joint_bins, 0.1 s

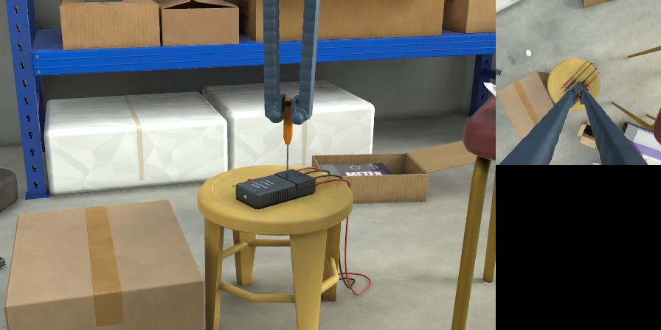R joints 29 75 71 0 34 -132, 770 -400 428, 0 0 -100, -97 -23 0, 13. Torso joints 48. Camera 279 608 700, 47 -82 -32, -87 -49 0

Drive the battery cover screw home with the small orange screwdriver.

128 128 129 128 127 159 9 128
